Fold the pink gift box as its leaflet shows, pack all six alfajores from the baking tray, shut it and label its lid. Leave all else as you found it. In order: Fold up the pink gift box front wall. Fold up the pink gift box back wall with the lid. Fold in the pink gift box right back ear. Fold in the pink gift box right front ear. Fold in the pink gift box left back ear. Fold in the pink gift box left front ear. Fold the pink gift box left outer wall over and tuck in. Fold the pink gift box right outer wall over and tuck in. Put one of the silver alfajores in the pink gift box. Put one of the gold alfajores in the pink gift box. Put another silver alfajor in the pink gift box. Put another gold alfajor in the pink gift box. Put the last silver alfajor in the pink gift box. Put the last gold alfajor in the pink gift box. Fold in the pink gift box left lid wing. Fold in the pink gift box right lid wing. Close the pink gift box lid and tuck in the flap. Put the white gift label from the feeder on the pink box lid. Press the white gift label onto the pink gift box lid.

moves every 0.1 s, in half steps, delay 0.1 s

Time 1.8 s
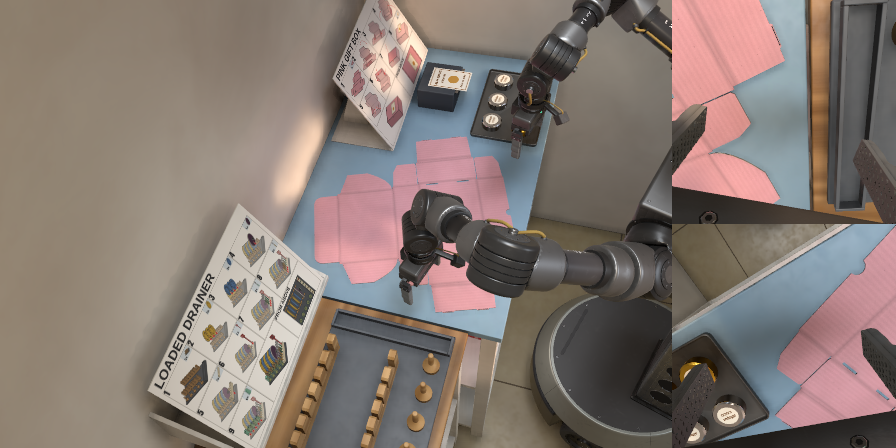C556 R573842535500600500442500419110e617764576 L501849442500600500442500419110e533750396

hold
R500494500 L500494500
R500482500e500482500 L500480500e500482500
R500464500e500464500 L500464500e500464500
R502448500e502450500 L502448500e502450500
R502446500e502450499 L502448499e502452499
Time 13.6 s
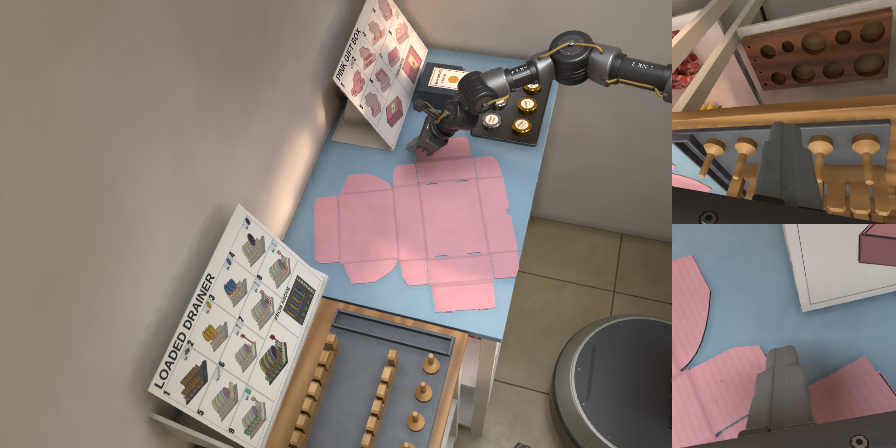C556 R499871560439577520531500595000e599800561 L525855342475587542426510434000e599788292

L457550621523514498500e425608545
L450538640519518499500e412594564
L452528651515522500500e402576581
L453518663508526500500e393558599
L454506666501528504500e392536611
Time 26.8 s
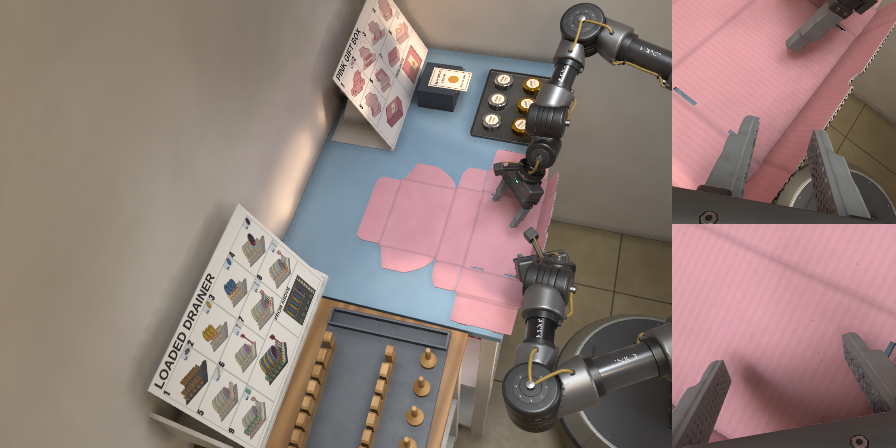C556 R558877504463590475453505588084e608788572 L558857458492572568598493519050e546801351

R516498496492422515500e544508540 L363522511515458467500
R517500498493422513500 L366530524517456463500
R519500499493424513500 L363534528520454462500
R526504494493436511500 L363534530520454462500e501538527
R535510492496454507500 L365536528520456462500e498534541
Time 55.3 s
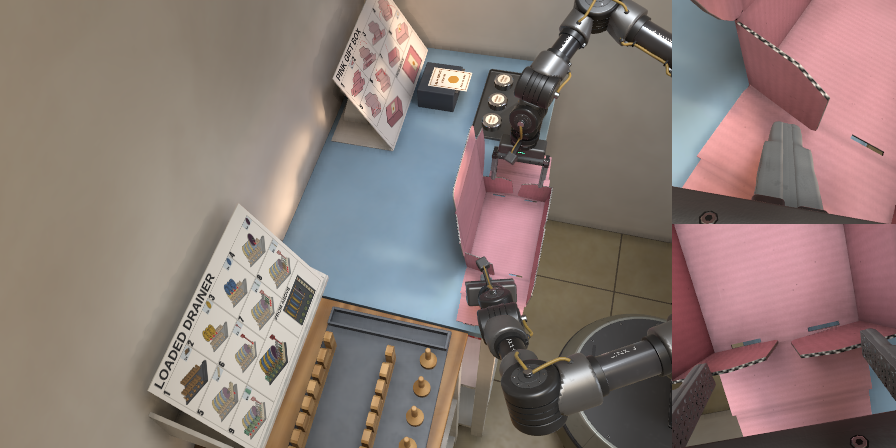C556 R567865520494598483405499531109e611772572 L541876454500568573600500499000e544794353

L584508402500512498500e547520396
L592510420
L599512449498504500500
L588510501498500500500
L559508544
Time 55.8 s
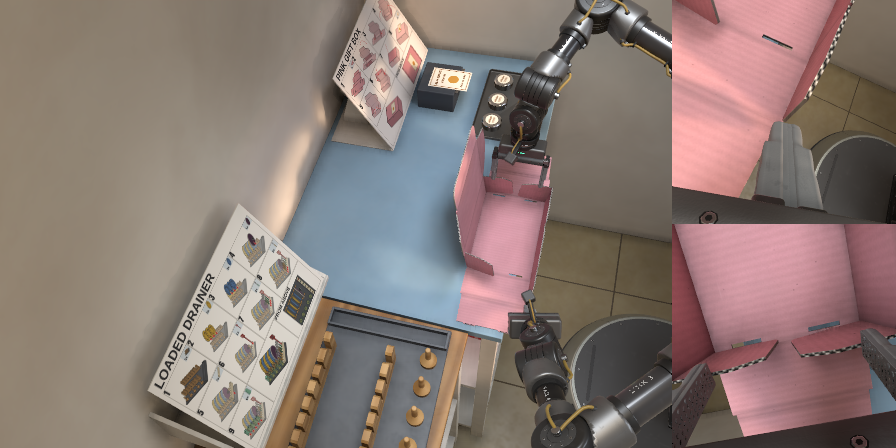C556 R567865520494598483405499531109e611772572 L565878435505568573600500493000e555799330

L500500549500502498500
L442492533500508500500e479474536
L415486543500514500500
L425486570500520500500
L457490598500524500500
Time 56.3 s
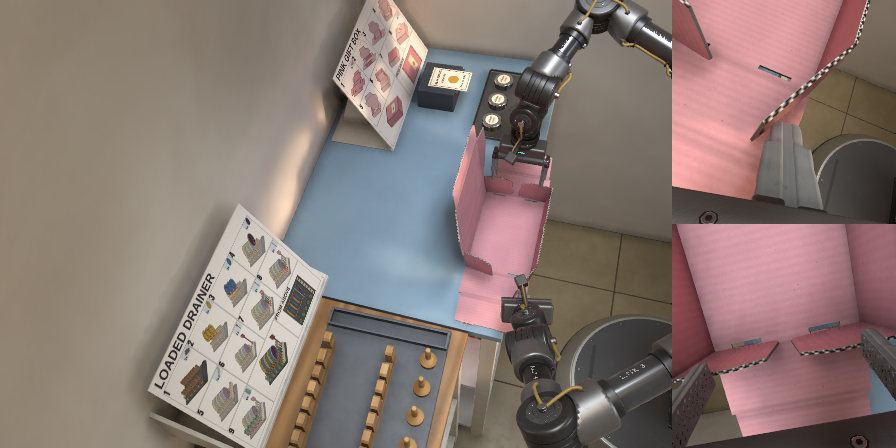C556 R567865520494598483405499531109e611772572 L558877446510568572599500486000e550798340

L493496610498524500500
L535500599498526500500e473496609
Re495506497 L557504576500524500500
L543504544500516500500
L513502514
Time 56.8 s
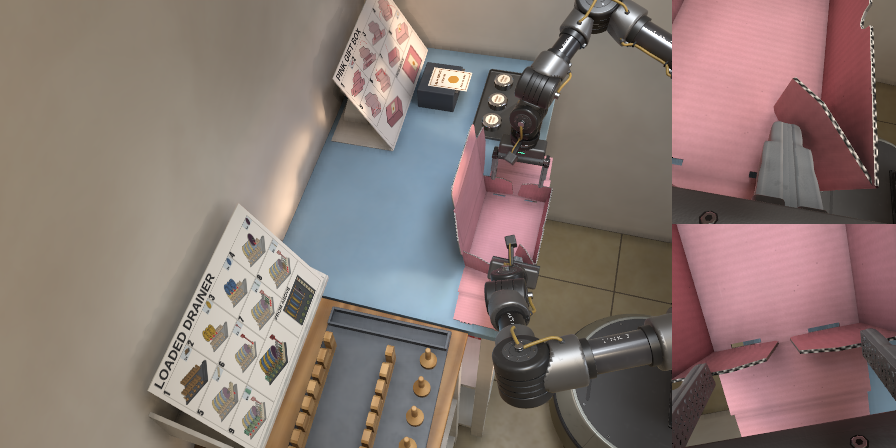C556 R567865520494598483405499531109e611772572 L563876470526569568593500464000e541796368

L476502482500492500500
L453498457500482500500
L453498431500476500500
L469500410500478502500
L482506401493488502500
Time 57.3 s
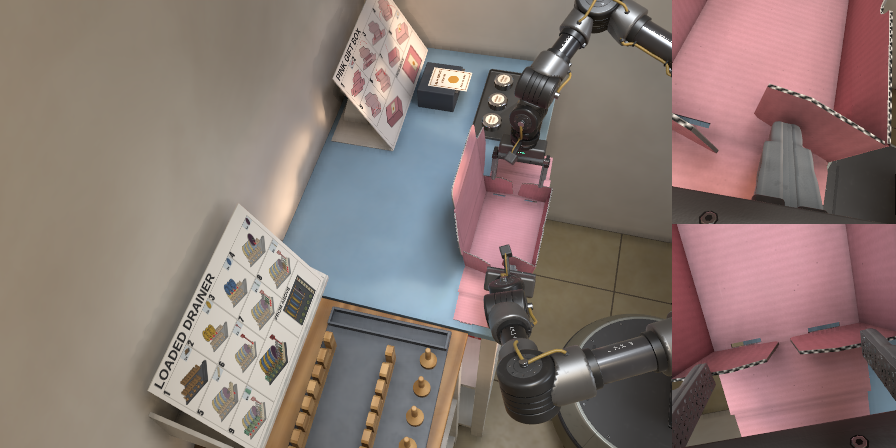C556 R567865521494598483405499531109e611772572 L556875459518569571597500476000e543796358

L485506403487502503500
L486506406483508504500e517462449
L487506404480510505500
L487508404480512505500e520470451
L486508408480512505500e523488450
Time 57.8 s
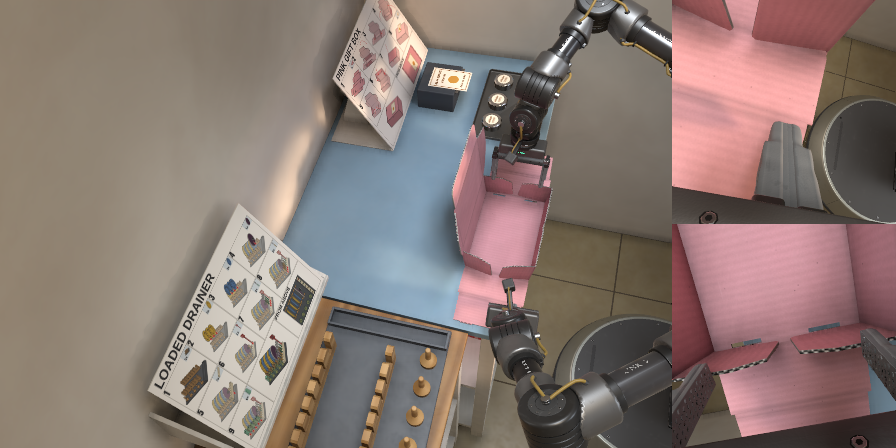C556 R567865520494598483405499531109e611772572 L553877431516578560596501473000e550789337

L487506419483510504500e521486458
L491504436487506503500
L494504466492504500500
hold
hold
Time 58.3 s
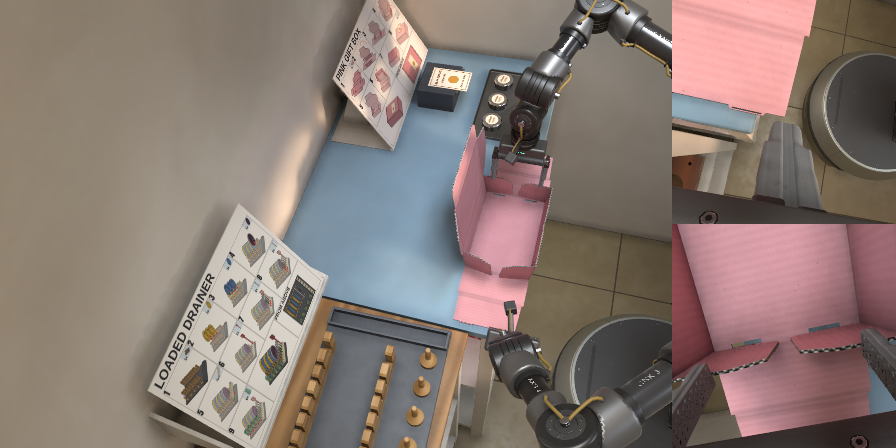C556 R567865520494598483405499531109e611772572 L551878417518584552595500468000e554786331

hold
hold
L497542505500500502500
L495578513
L500566523
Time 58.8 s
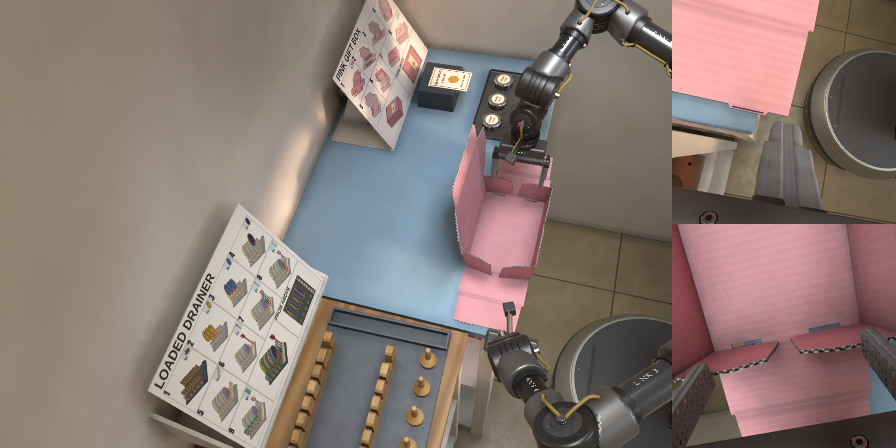C556 R567865520494598483405500531109e611772572 L551883418517584551595500468000e553788332

L506520533
L511466532
L510428527502500500500
Re496508499 L511404538511500497500e504454491
L515402547521500491500e508464484
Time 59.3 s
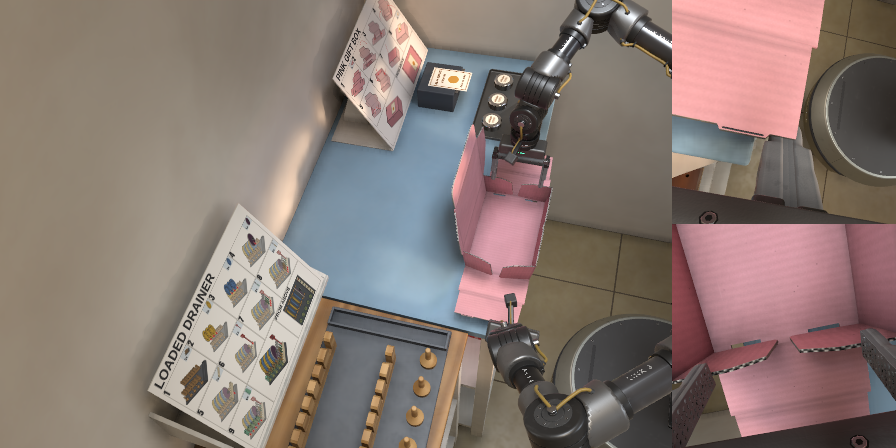C556 R567865520494598483405499531109e611772572 L553877426517583554595501468000e551788335

L517412554530500487500
L518422558534502488500
L523430572523500491500
L523442572508496494500
L503498513486478482500
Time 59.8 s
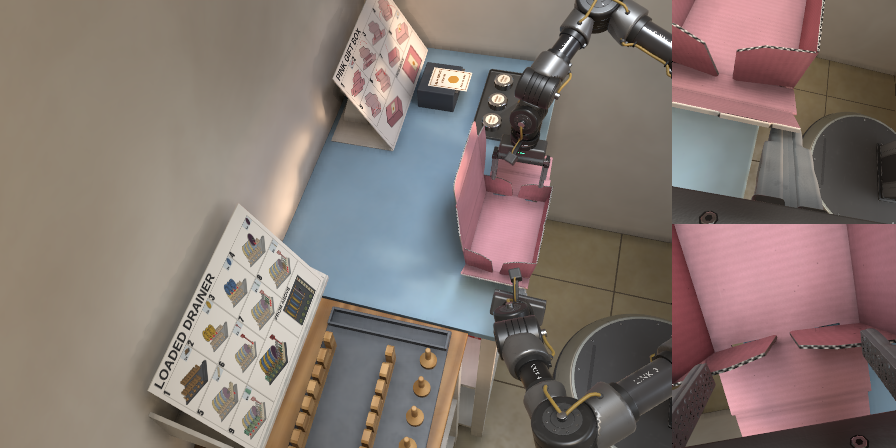C556 R567865520494598483405499531109e611772572 L558857441523569569595500469000e551785336

L474564438469454467500e512506478
L452610395458432461500
L440618402460420461500
L420582457471414460500
L399532518487412460500
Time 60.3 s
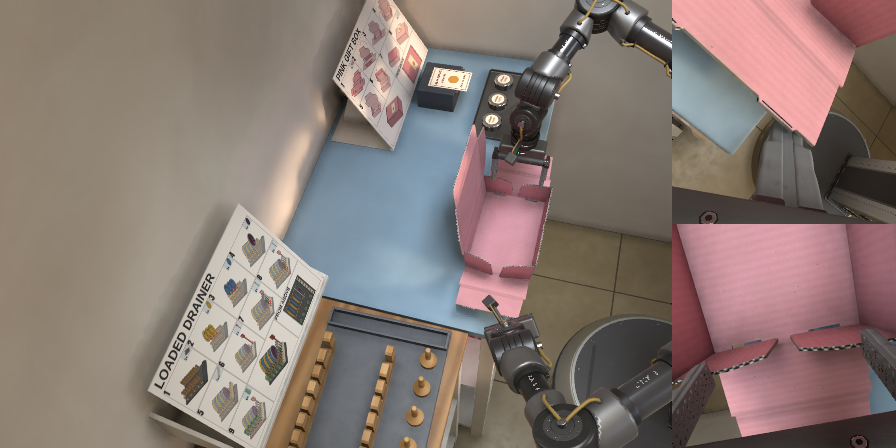C556 R567865520494598483405499531109e611772572 L550877424513581558593469522000e553789331

L405490559504410460500
L435468572517412459500e495520513
L474428578532416456500e503510495
L506398576539426458500e511506480
L516424551530454472500
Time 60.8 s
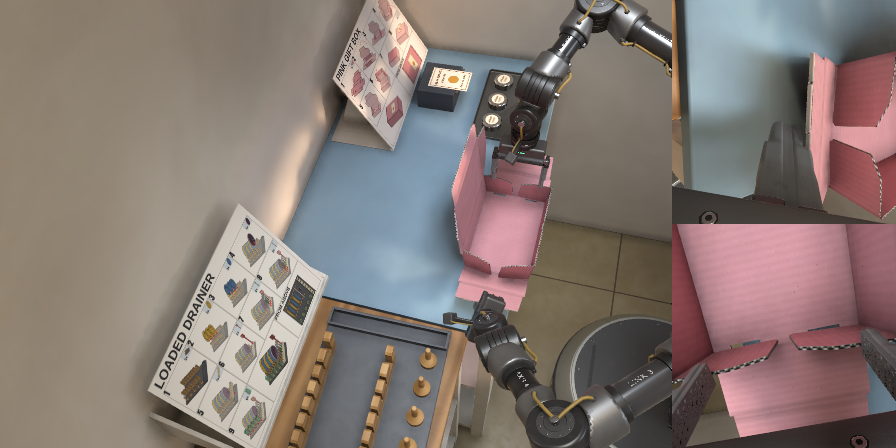C556 R567865520493598483405499531109e611772572 L533869438494571571537436567000e552794335

L506464524
hold
hold
hold
R504518507 L510482535496494509524
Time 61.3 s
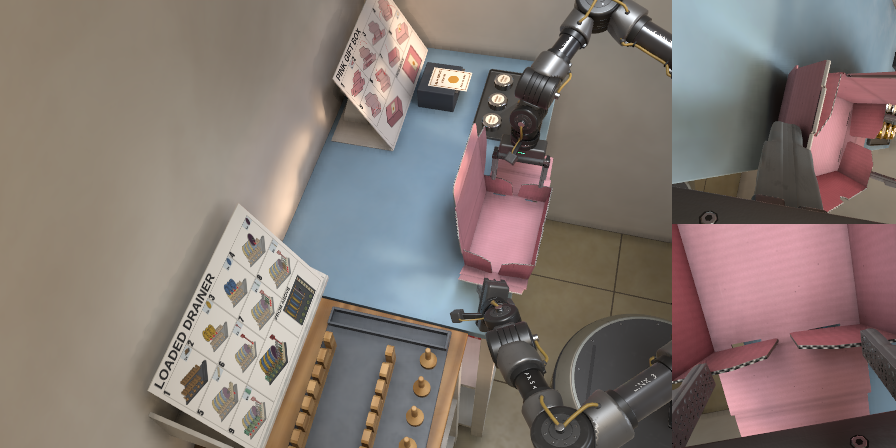C556 R567865520494598483405499531109e611772572 L535861443490564576522427565000e553795332

R507518514 L518464566492490516540
L526470579488492516540
R507518512500500498495 L524492570485498511540
L522516561484500506540
R502518500502500499491 L517530554486500505524e473492590
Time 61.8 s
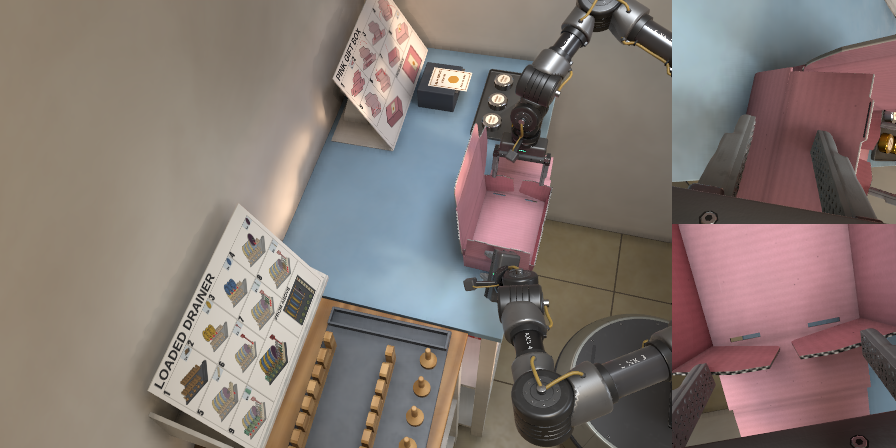C556 R568865522494598483405500531109e612772573 L540857457479569569526436572050e546791347

L517538554489500503500e478498589
R502516500 L521536557486502505496e482498597
R501516502 L520536550465502510500
L516532543444502519504
L509532531436500525500
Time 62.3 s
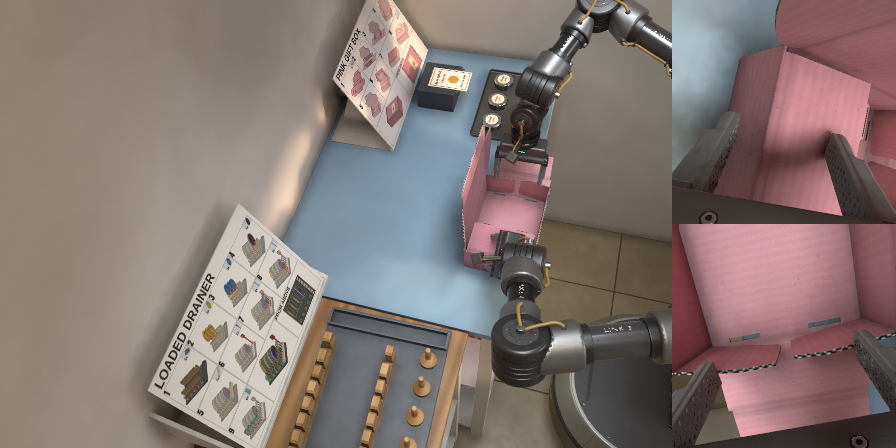C556 R568866522494599484405499531099e612772573 L545866471474582550531458585069e540783384

L503540519443498523494
L499546504454498517500
L497552497466500512480
L494554492480500507500
L497548495489500501490e508524525
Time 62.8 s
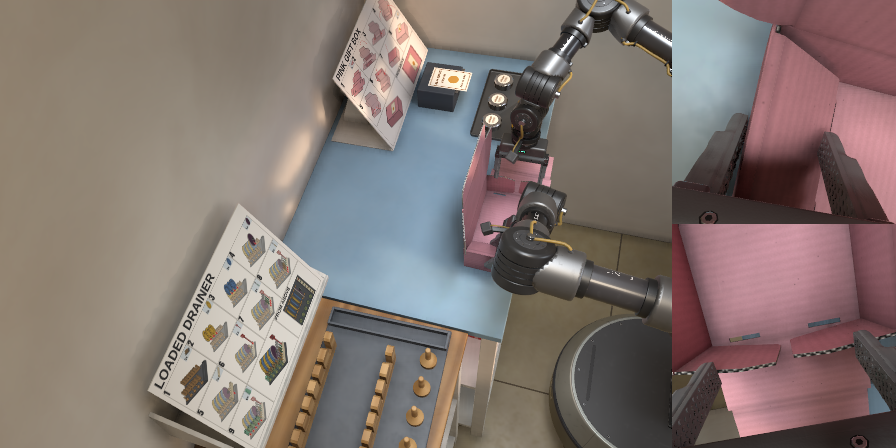C556 R568866522494599484405499531100e612772573 L544875471461590519533495594051e546779413

L495538488494500500482
L495526488496500501474
L495518488
L495516486499500498500
L495518488
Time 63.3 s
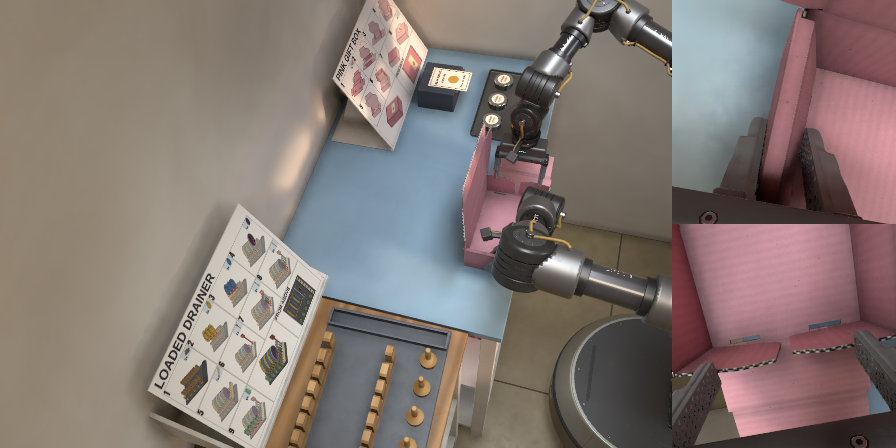C556 R568866522494598484405499531100e611772573 L544879469459590516533499594025e547782415

L494518490496500499490
L494518490496500499490
R500516500 L496518493494500499490
L497518495494500499491
L497516497496498499492
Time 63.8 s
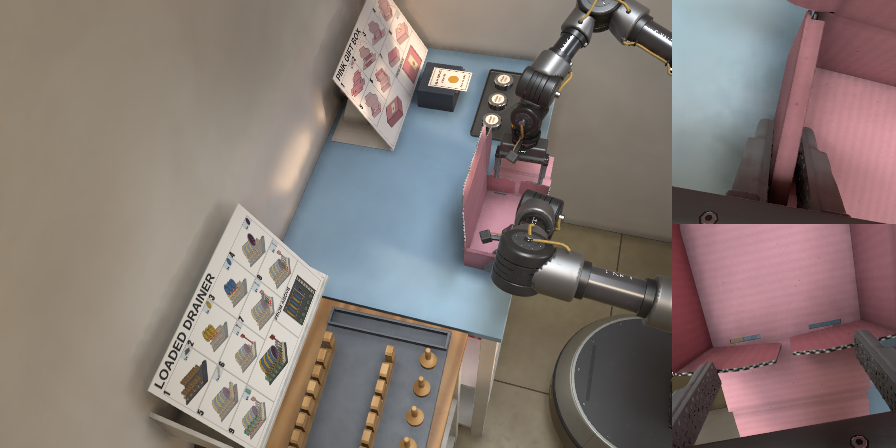C556 R568866522494598484405499531100e611772573 L543879468460590516534499594016e546782413

L499516498496500499493
L498516500496500499493
R500516502 L500516502498500500494
L499516504499500498495
L499516504500500498495
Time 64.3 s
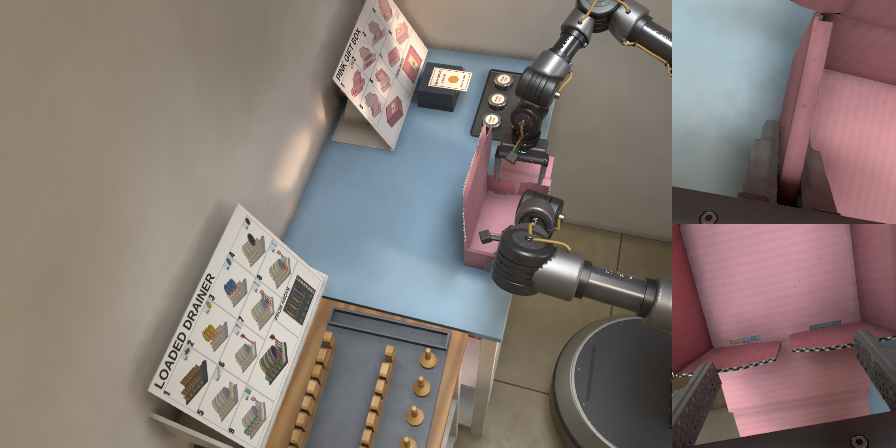C556 R568866522494598484405499531100e611772573 L543880467460590514534500594009e546782414

hold
R501504504 L499518504
R501484504 L499522504
R511472523494502500500 L500524502
R525474556484502504500 L500528502
R542498581478502507460 L500530502
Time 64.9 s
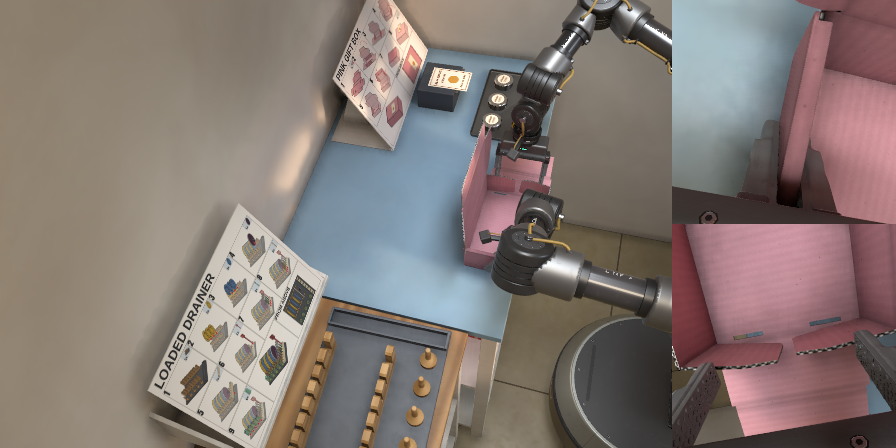C556 R570862525494598481405500532100e619771579 L543880467460590515534500594009e546782414

R555520586475502508460
R562536575475500508460
R565546564477500509460
R567550562477500509460
R567550562478500507460
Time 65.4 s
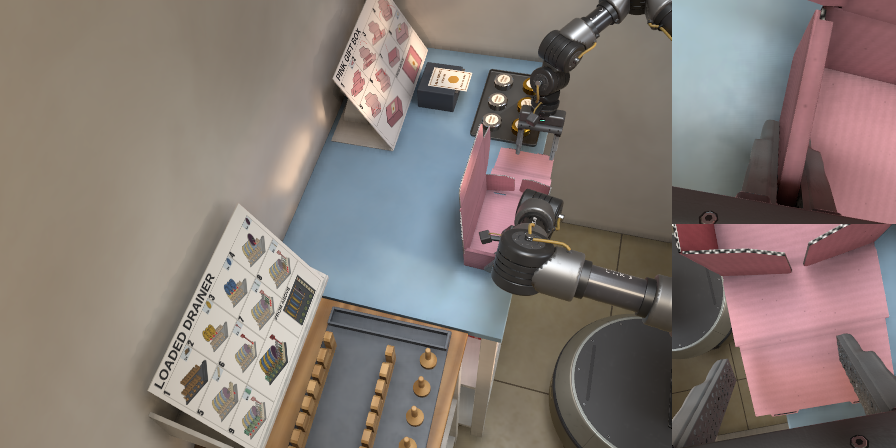C556 R585868544486591462405499532062e649782595 L543880467460590514534500594009e546782414

R560546556480500507460
R552540548482500506460
R535528533489500503500
R513514516
R499504504498500500500
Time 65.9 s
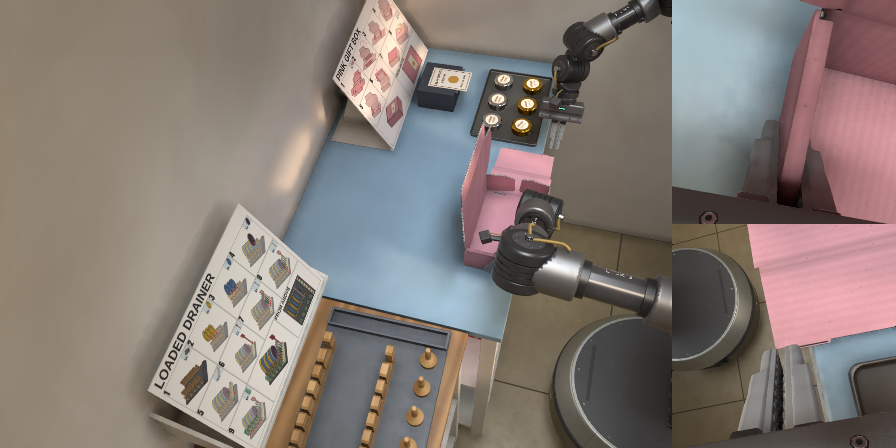C556 R599877556482584449405499532000e666789599 L543880467460590514534500594009e546782413

hold
hold
hold
hold
R493504502
R493506502
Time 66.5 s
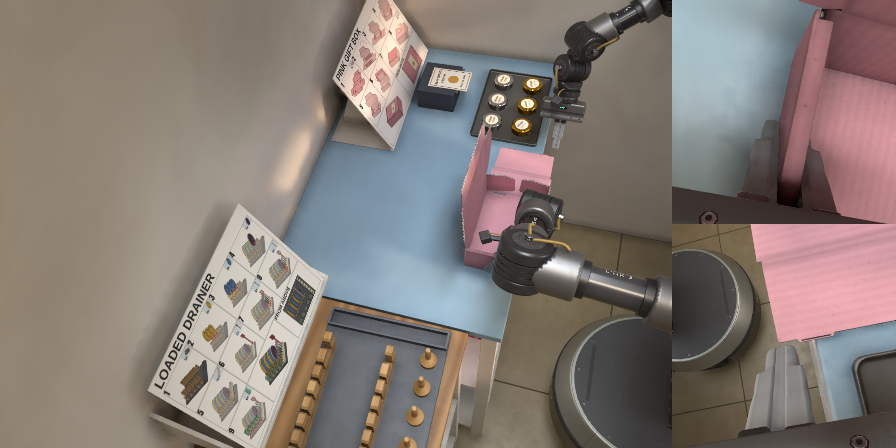C556 R599877556482584448405500532000e666789599 L543880467460590514534500594009e546782414

R493506502
hold
R495502503
hold
R496504501
R499536498500502498500e488506497
R500574494500504498500e476522496
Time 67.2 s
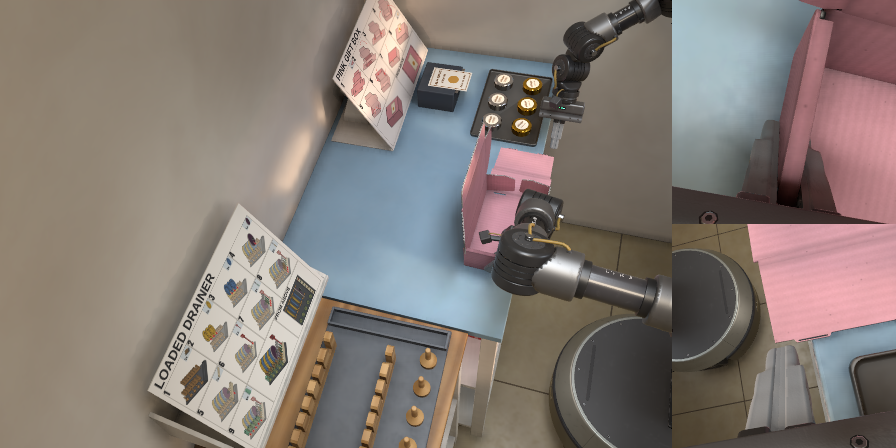C556 R598878556482584449405499533000e664789598 L543880467460590514534500594009e546783414

R496570484
R490532475
R486476472
R488434474
R481410468491500504500
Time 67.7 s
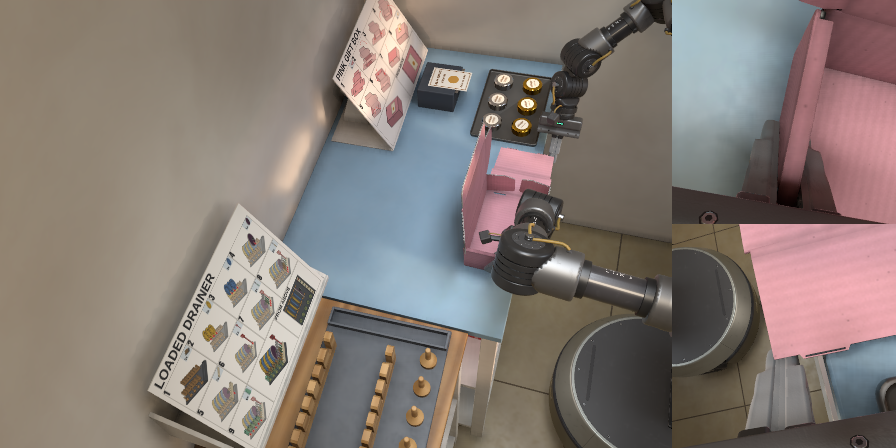C556 R597887551482584449406500534000e660792598 L543880467460590514534500594009e546782414

R478404457480500507500
R475414451468500511500
R476422449466500512500
R470430437473500508500e500488502
R467434428
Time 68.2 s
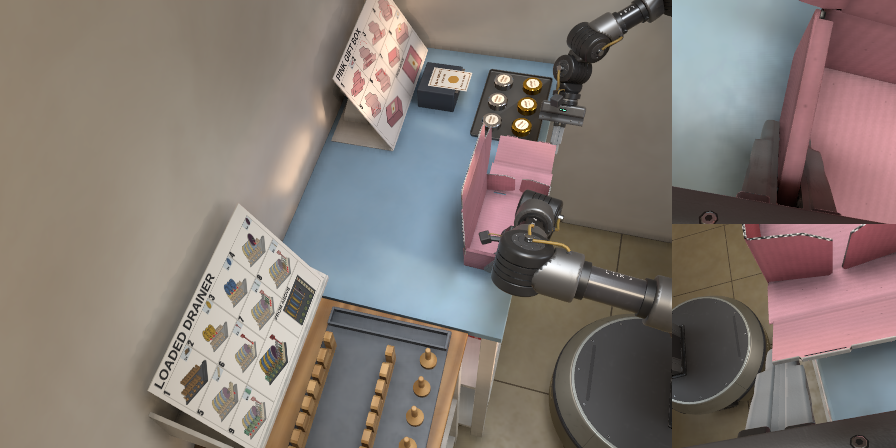C556 R593862539475571434406500535000e666787599 L543880467460590515534500594009e546783413

R485486478498518483500
R516552553502542459500
R533606607503564445500
R527624614504576443500
R479596594499586448500
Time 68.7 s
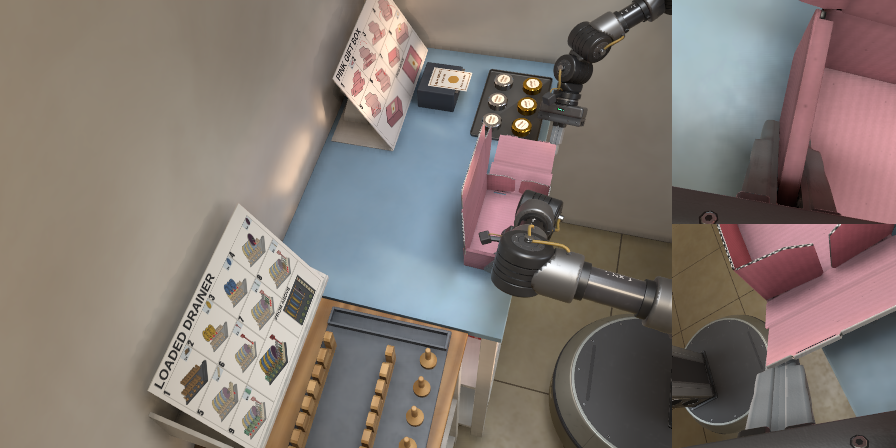C556 R593866542475576439420520557000e667788599 L543880467460590514534500594009e546783413

R418544562488590458500
R388500528473592468500e452508494
R395476500460590478500
R423438468450586485500
R448402444442578492500
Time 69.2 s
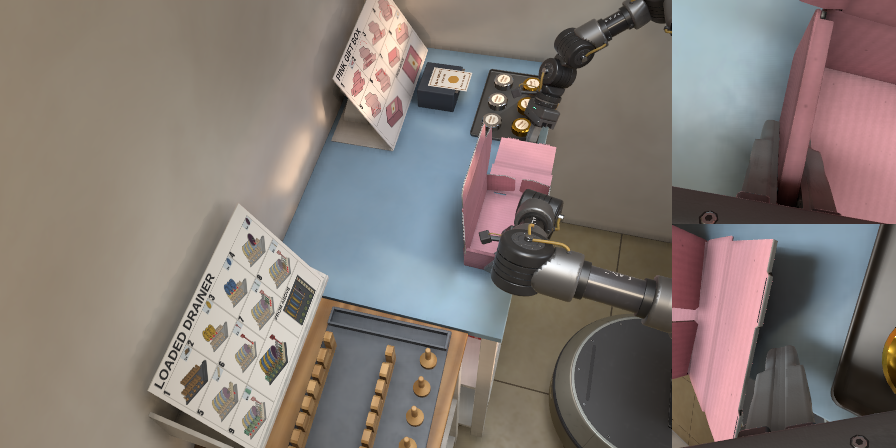C556 R576875554459576450499555584000e661793598 L543880467460590514534500594009e546783414

R470416447455552499500
R484460475479522501500
R493494496
hold
hold
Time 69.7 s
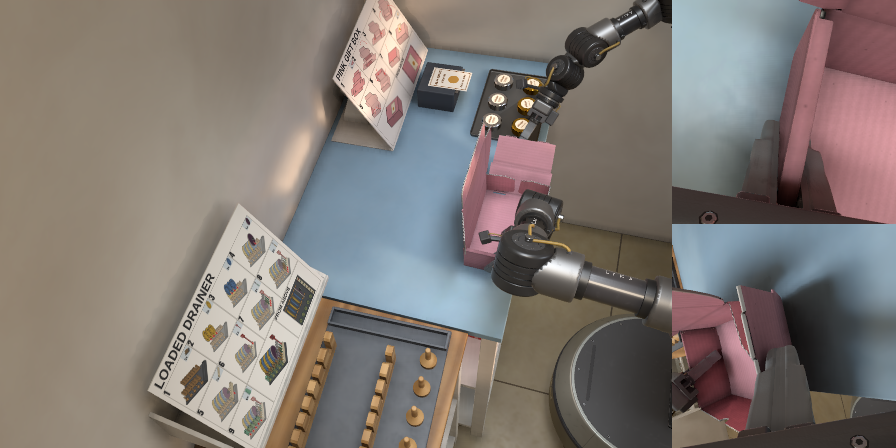C556 R571861546444564447524573564000e666793598 L543880467460590514533500594009e546783413

R484482473509506504524
R474464446517510506540
R471472433520508503540
R474496440517504498540e436486492
R474518446514500495540
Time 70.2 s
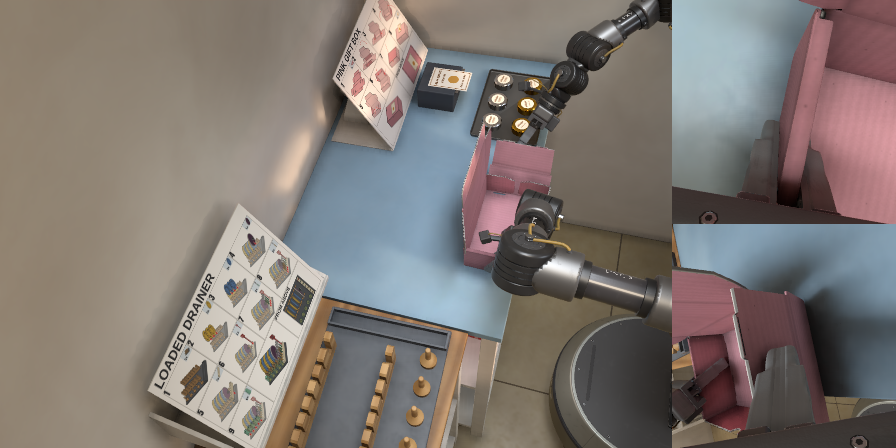C556 R568856538440567456525568569000e661792598 L543880467460590514534500594009e546783413

R476532449512500493540
R476538447510500494540
R475540444514500493540
R478536449533498485538
R481530454553498478528e329442418
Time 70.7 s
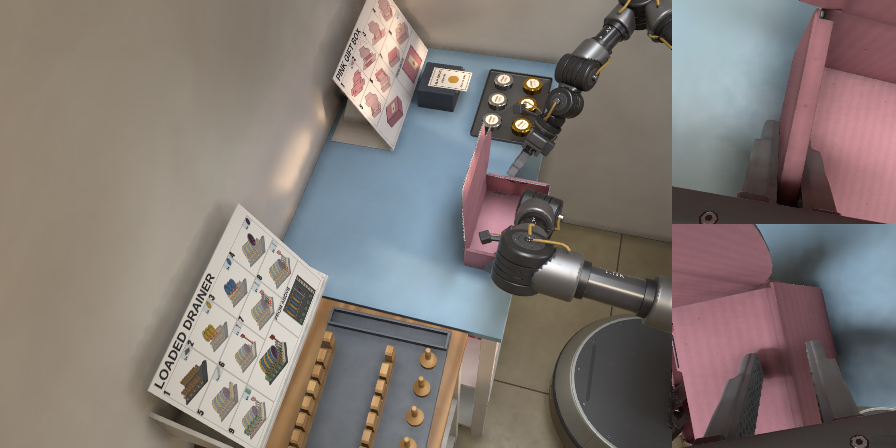C556 R563864523443575467529556578049e635791590 L543880467460590514534500594009e546783413

R484534471562500476500e322432389
R487540486559500480494e341448378
R493550502548500483500
R496548509534500488480
R501554513521500491500
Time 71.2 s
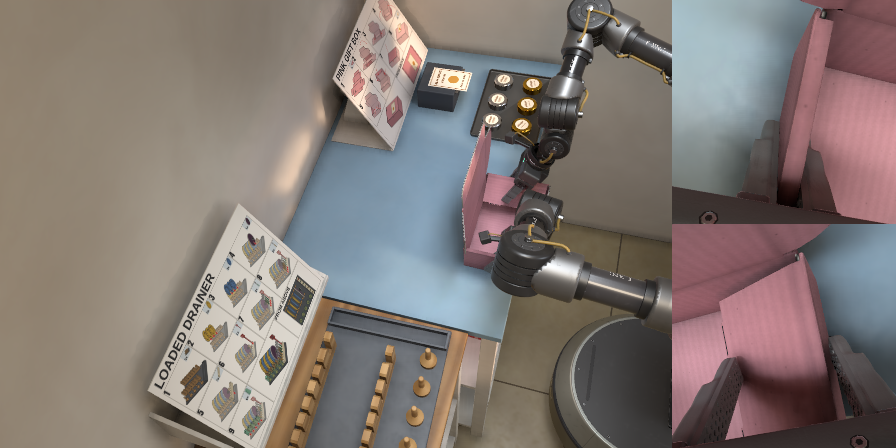C556 R561872518456590505533510594059e603781565 L543880467460591514533500594009e546783414

R500552510510500494481
R499540514505500495500 L500526502
R500526510501500496490
R500518515500500498490
R502514517499500498490
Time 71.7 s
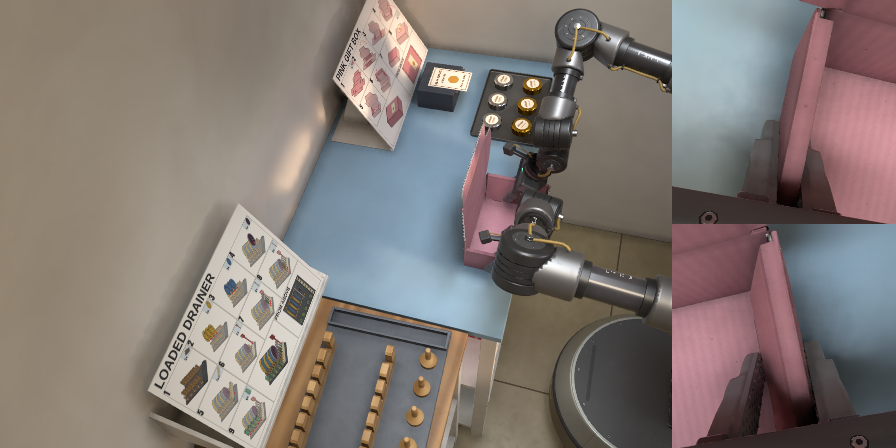C556 R562880521460590514533500594031e600785562 L543880467460591514533500594009e546783413

R502514517499500498490
R500516515500502498490 L500526502
R501516513505502497490
R499516512505500495490
R500516510503500495490
